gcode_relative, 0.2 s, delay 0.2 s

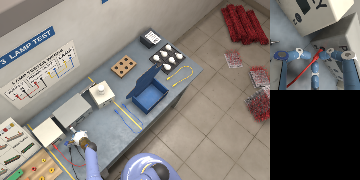R 558 282 39, 73 16 -66, 50 -79 37, 21, tips 0 -19 133, 16 9 132, -16 9 133. Base. Camera 92 230 1437, 33 -29 -90, -54 -84 7

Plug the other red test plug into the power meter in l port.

G91 G1 X-0.3 Y-0.5 Z0.6 A0.5 B-1.8 C0.0 S21.0
